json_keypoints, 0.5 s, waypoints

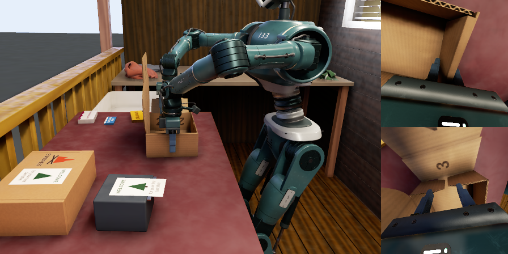R 442 -128 93, 3 2 -100, -100 5 -3, 57. L 449 134 37, 0 -3 -100, 4 100 -3, 23. Base. Camera 523 1174 476, -12 -94 -33, -99 13 1
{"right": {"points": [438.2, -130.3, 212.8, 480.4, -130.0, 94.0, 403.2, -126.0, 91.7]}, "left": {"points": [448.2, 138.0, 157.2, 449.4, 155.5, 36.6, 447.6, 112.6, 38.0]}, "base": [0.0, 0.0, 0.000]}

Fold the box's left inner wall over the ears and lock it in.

{"right": {"points": [437.9, -131.8, 198.8, 479.7, -132.3, 79.4, 399.5, -128.3, 78.3]}, "left": {"points": [451.0, 141.2, 156.9, 451.3, 155.5, 36.7, 450.0, 123.5, 37.1]}, "base": [0.1, -0.1, 0.000]}
